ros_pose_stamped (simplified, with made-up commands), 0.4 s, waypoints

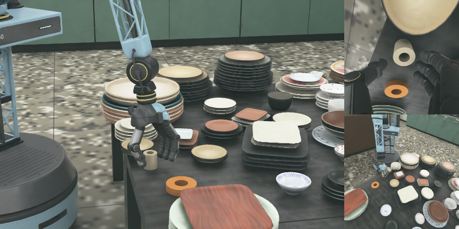R 710 58 47, 15 -1 -99, 31 95 4, 65, tips 0 -46 176, 30 43 178, 0 42 178, -30 42 178. Camera 1668 -1255 779, -53 78 -34, 83 56 0
pose: {position: {x: 0.7098, y: 0.0578, z: 0.0467}, orientation: {x: 0.160, y: 0.984, z: 0.009, w: 0.074}}
gripper: {position: 0.0647}
thumb: {thumb_x: 0.0000, thumb_y: -0.0456, thumb_z: 0.1758}
index: {index_x: 0.0303, index_y: 0.0427, index_z: 0.1783}
middle: {middle_x: 0.0000, middle_y: 0.0424, middle_z: 0.1780}
ring: {ring_x: -0.0303, ring_y: 0.0424, ring_z: 0.1780}

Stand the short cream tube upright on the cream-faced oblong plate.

pose: {position: {x: 0.6800, y: 0.0678, z: 0.0467}, orientation: {x: 0.312, y: 0.947, z: -0.003, w: 0.075}}
gripper: {position: 0.0654}
thumb: {thumb_x: 0.0000, thumb_y: -0.0461, thumb_z: 0.1758}
index: {index_x: 0.0303, index_y: 0.0428, index_z: 0.1782}
middle: {middle_x: 0.0000, middle_y: 0.0427, middle_z: 0.1781}
ring: {ring_x: -0.0303, ring_y: 0.0427, ring_z: 0.1781}
